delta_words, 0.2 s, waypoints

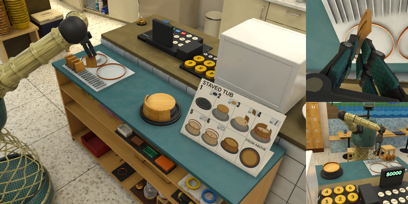R -378 867 1565, 33 94 -2, -24 11 97, 10. Camera 1052, 0 62 78, 100 0 0

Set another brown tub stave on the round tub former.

R right 53 up 1 near 38 cw 23 close 10
